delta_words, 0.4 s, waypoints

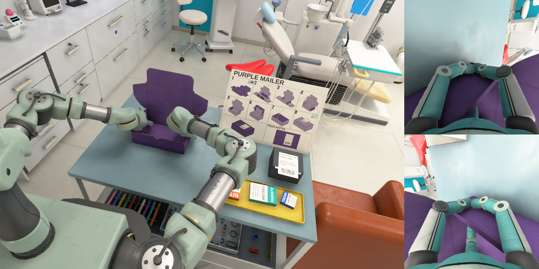R 23 765 825, 22 76 62, -59 61 -54, 7, tips 0 -9 144, 6 3 141, -16 9 142. L -207 779 880, 9 67 74, -28 -70 66, 4, tips 0 11 144, 5 2 139, -13 -5 143. Base. Camera 809, 6 69 72, 100 -9 0

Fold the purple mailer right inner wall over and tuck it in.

R left 3 near 1 tipnear 1 open 53t500471502i527517506m485509504 L left 3 down 12 tipaway 1 open 7t500479487i480507485m528513480 B500500500
